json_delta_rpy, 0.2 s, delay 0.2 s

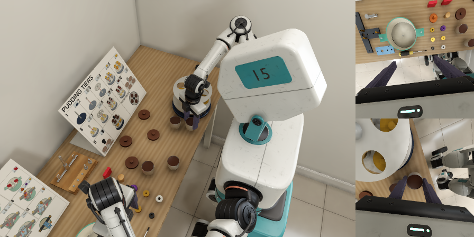R 340 -195 61, 0 0 -100, -86 51 0, 52. L 346 379 261, 0 0 -100, 0 -100 0, 128. Base. Camera 110 541 1123, 22 -55 -80, -92 -38 1

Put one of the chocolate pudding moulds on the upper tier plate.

{"right": {"position": {"x": -7.4, "y": -13.5, "z": 40.2}, "grip": 0.33}}
